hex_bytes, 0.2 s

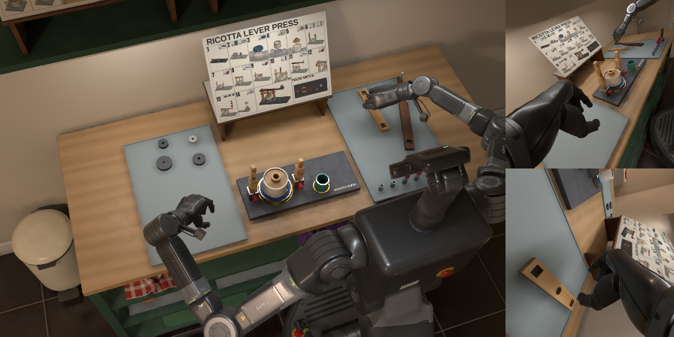R 449 1610 1245, -20 80 57, -93 2 -36, 31, tips 15 15 124, 15 79 125, 7 43 74, -10 41 66, -22 39 60. L -113 1506 736, 36 93 11, -29 23 -93, 16, tips 15 -25 124, 15 -68 126, 6 -43 74, -10 -40 66, -22 -39 59. Base. Camera 1708, 1 86 51, 100 -1 0

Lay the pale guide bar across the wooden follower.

84971E93C7E87B7825ABB8008008008008008008008008008008008008008008008037FC800800800800D6A800800800800800800800800800800800800800800800800800800
